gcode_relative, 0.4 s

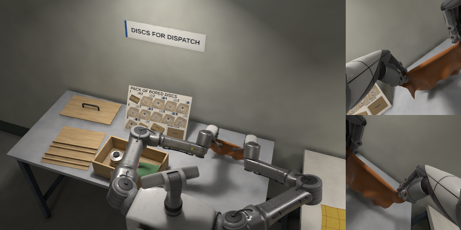R 749 -221 165, 31 2 -95, 95 6 31, 0, tips 17 42 134, 27 54 136, 2 52 135, -12 50 131. L 750 -29 165, 30 -2 -95, -95 7 -31, 0, tips 17 -44 135, 26 -57 137, 4 -53 136, -11 -51 131. Base. Camera -551 -181 1539, 70 22 -68, 32 -95 2

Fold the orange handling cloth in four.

T1 G91 G1 X-2.6 Y0.4 Z-4.1 A0.4 B-1.1 C0.6 S0.0
T2 G91 G1 X-2.6 Y0.5 Z-4.2 A-0.1 B-0.7 C-0.1 S0.0
